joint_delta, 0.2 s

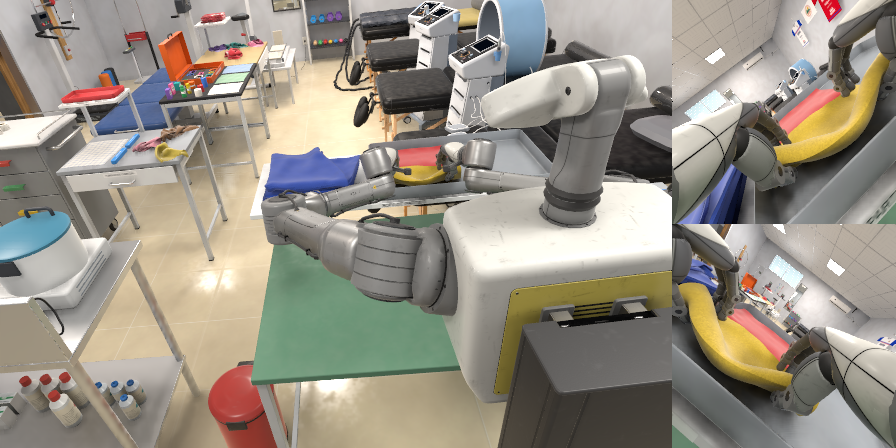R joints 57 31 -61 88 9 -59 70, 811 -52 333, 40 6 -91, 90 13 41, 31, tips 15 27 134, 25 74 135, 6 74 135, -11 74 131. L joints 62 44 -70 88 18 -40 69, 825 114 333, 39 -12 -91, -87 28 -41, 30, tips 15 -27 134, 25 -74 135, 7 -74 136, -11 -74 131. Torso joints 861. Base. Camera -408 304 1028, 82 1 -57, -6 -99 -10

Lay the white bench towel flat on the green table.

R500502501506501496499499t500500500i500501500m500500500r500501500 L500503501505500497500500t500500500i500500500m500499500r500500500 B500500500
